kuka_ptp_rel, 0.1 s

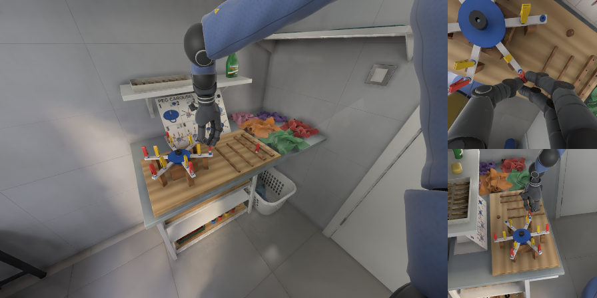R joints 140 20 -125 115 -59 28 -134, 686 -53 173, 12 -3 -99, 69 -71 11, 0, tips 0 -9 175, 15 13 178, -15 2 175. Torso joints 483. Base. Head -10 35. Camera 142 -19 516, 81 -14 -58, -17 -99 0

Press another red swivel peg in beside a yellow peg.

PTP_REL {A1 -0.10, A2 0.05, A3 0.07, A4 0.41, A5 -0.08, A6 -0.68, A7 1.26}
